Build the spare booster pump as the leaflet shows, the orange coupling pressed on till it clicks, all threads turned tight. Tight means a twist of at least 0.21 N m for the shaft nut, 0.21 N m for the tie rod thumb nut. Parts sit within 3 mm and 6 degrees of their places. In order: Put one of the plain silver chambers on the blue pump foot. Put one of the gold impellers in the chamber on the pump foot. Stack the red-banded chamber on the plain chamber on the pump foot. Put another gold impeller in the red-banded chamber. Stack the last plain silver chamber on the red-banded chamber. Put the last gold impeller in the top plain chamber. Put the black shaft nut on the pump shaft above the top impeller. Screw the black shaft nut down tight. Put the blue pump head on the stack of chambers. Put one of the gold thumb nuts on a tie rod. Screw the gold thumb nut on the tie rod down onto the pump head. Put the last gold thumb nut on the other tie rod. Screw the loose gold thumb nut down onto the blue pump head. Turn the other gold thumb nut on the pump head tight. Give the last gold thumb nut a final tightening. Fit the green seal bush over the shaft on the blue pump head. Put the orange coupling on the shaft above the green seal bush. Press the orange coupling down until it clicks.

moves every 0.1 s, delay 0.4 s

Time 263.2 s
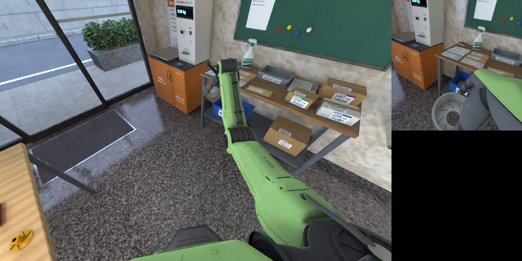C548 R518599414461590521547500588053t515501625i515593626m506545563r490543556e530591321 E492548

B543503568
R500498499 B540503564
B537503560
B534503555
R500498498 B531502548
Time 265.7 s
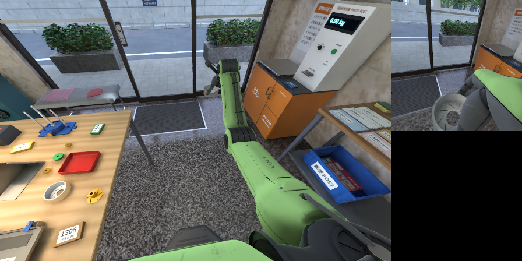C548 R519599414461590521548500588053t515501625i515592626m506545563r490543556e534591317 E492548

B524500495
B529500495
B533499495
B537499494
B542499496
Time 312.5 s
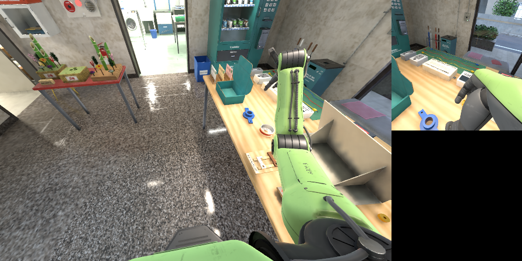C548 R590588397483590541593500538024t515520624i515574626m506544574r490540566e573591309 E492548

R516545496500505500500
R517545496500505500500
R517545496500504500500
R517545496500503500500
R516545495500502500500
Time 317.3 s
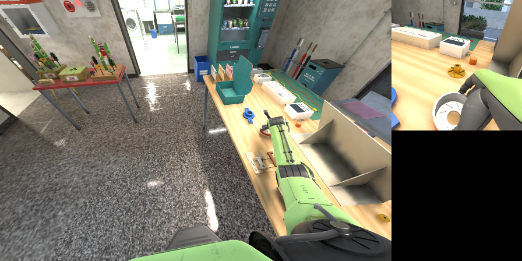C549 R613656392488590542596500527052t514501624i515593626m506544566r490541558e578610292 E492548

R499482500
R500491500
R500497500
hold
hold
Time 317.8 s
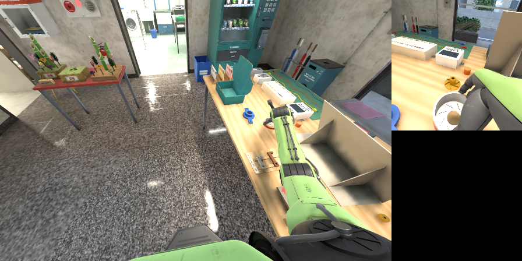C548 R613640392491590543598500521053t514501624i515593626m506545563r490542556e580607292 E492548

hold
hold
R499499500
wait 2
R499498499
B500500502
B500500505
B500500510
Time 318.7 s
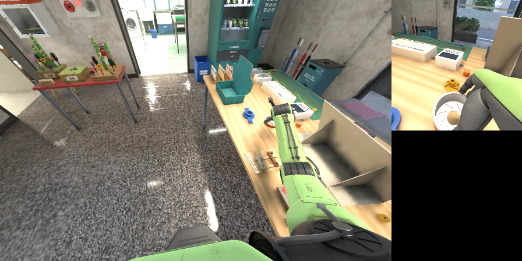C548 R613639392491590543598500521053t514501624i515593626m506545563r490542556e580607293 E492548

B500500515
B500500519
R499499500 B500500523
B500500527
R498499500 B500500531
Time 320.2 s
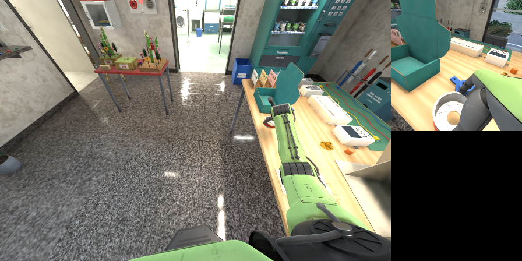C548 R612639392491590543598500521053t514501624i515593626m506545563r490542556e580607293 E492548

B500500568
B500500571
B500500573
R498499500 B500500575
B500500577
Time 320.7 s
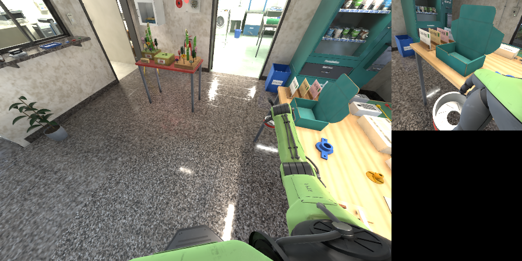C548 R612639392491590543598500521053t514501624i515593626m506545563r490542556e580607293 E492548

B500500579
R499498500500500500500 B500500581
B500500582
B500500583
B500500584
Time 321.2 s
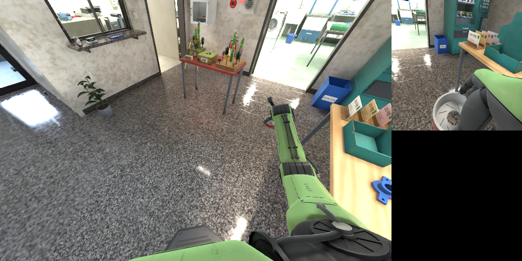C548 R612639392491590543598500521053t514501624i515593626m506545563r490542556e580607293 E492548

B499500585
B499500587
B500500587
B500500587
B500500587
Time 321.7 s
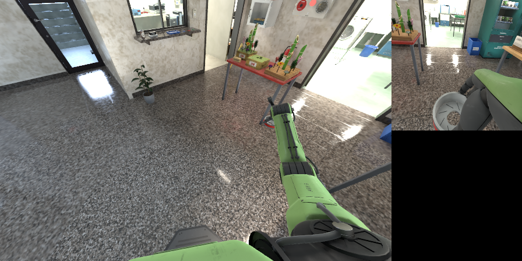C549 R612639392490590543598501521053t514501624i515593626m506545563r490542556e580607293 E492548

B500500587
B500500586
B500500585
B500500585
B500500584
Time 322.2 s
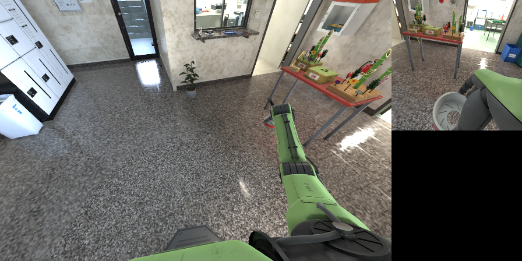C549 R612639392490590543598501521053t514501624i515593626m506545563r490542556e580607293 E492548

B500500583
B500500581
B500500579
B500500577
B500500576
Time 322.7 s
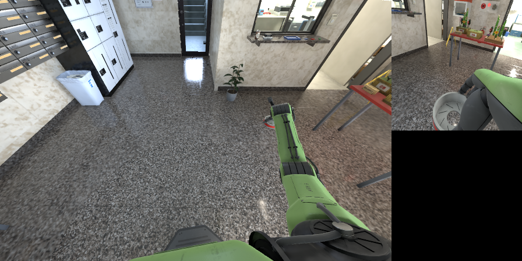C549 R612639392490590543598500521053t514501624i515593626m506545563r490542556e580607293 E492548

B500500574
B500500571
R500499499 B500500568
B499501565
B499501562
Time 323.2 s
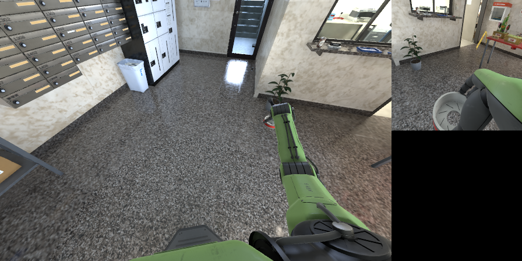C549 R612639392490590543598500521053t514501624i515593626m506545563r490542556e580607293 E492548

B500501560
B500501557
B500501553
B500501550
B500501547
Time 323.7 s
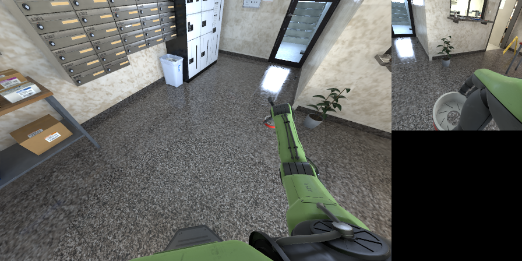C548 R612639392491590543598500521053t514501624i515593626m506545563r490542556e580607293 E492548

B500501543
R500499500 B500501538
B500501534
B500501531
R500498499 B500501528
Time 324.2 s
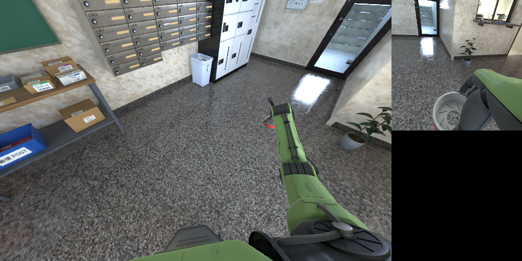C548 R612639392491590543598500521053t514501624i515593626m506545563r490542556e580607293 E492548

B499501523
B499501519
B500501515
R501499499 B500501511
R500499500500500500500 B500501506
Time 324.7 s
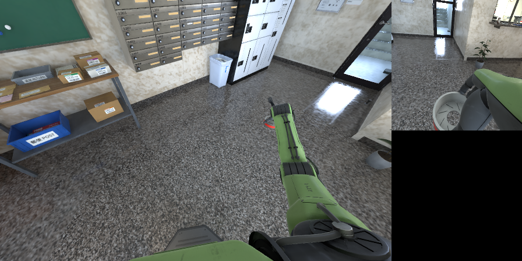C549 R612639392491590543598500521053t514501624i515593626m506545563r490542556e580607292 E492548

hold
hold
hold
hold
B500500500
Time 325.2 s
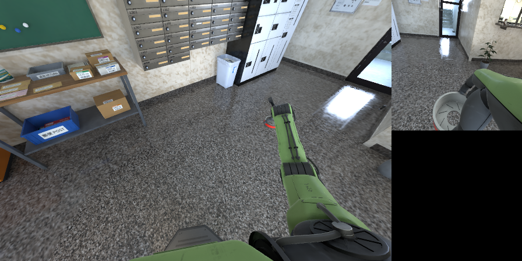C549 R612639392491590543598500520053t514501624i515593626m506545563r490542556e580607293 E492548

B501500501
B503500504
B506500508
B510500512
B513500515
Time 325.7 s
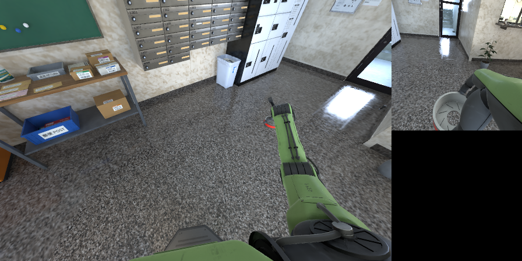C548 R612639392491590543598500520053t514501624i515593626m506545563r490542556e580607293 E492548

B516500517
B519500521
B523500525
B526500529
B528501533
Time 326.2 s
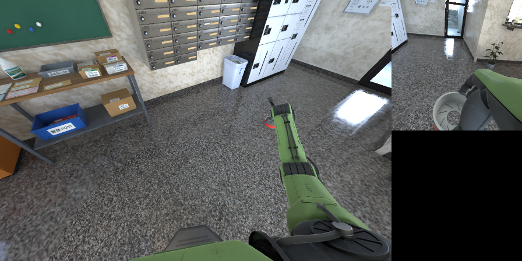C548 R612639392491590543598500520053t514501624i515593626m506545563r490542556e580607293 E492548

R498499501 B531501537
B534501540
B537501543
B539501548
B542501552
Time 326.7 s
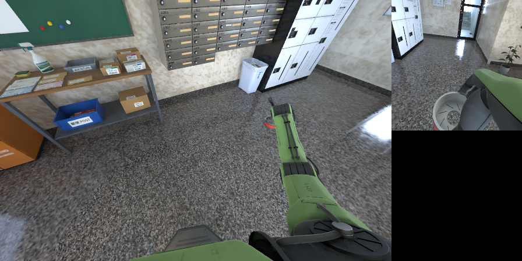C548 R612639392491590543598500521053t514501624i515593626m506545563r490542556e580607293 E492548

B544502556
B546502561
B549503563
B551503565
R498499501 B553503567
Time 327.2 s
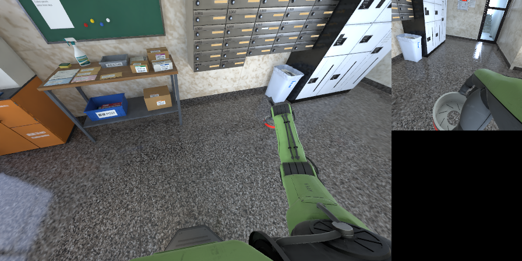C548 R612639392491590543598500521053t514501624i515593626m506545563r490542556e580607293 E492548

B555503570
B557504574
B558504576
B560504577
B562505578
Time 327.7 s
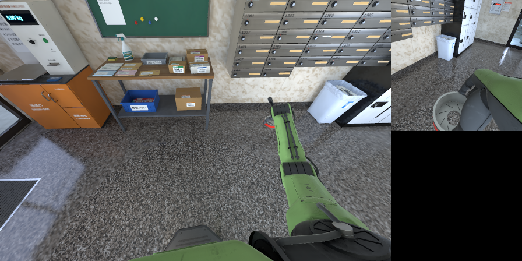C548 R612639392490590543598501521053t514501624i515593626m506545563r490542556e580607293 E492548

B563505580
B563505580
B564506582
Rt503523499r500501499 B565506583
B566506582
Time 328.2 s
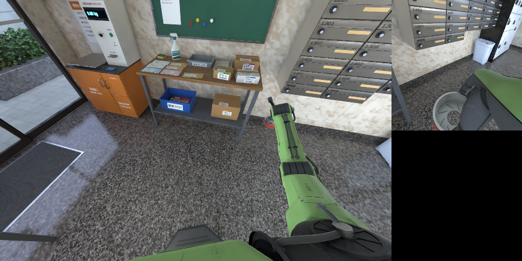C549 R612639392490590543598501521053t514501624i515593626m506545563r490542556e580607293 E492548

B567506583
B567506584
B567506583
Rt500523500 B567506582
R498497499 B567506582
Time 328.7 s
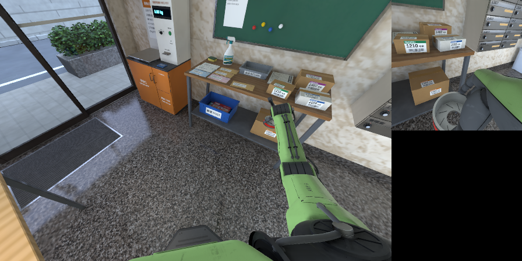C548 R612639392490590543598501521053t516501624i515593626m506545563r490543555e579607293 E492548

B566506582
B566506581
B565505579
B564505577
B563505577
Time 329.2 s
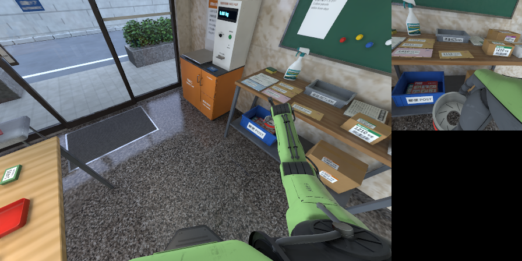C549 R612639392490590543598501521053t515501624i515593626m506545563r490543555e580607293 E492548

B563505576
B561505574
B560505573
B559504570
B557504567
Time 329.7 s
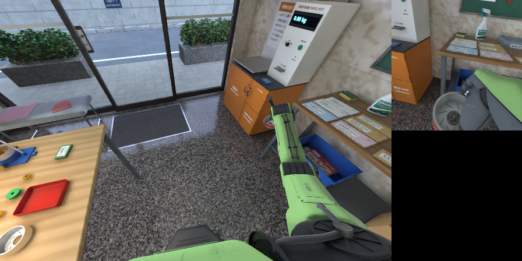C549 R612639392490590543598501521053t514501624i515593626m506545563r490543555e580607293 E492548

B555504567
R499498499 B553503564
B551503560
B549503559
B547503557
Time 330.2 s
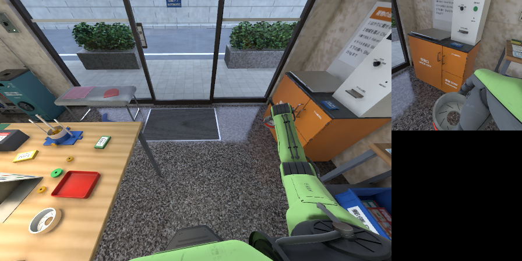C549 R612639392490590543598501521053t514501624i515593626m506545563r490543555e580607293 E492548

B545502552
B542502549
B539502547
B537501544
R499498499 B535501540
